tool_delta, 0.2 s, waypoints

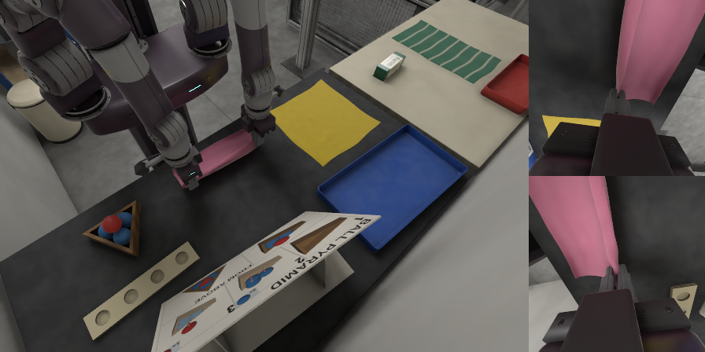R -197 647 379, -1 100 2, 62 2 -78, 10. L -16 648 527, -2 100 1, -62 -2 78, 3. Base. Camera 698, 0 85 53, 100 0 0

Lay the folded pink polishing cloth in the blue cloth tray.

R502511455499500500495 L498489456501500499497 B500500500
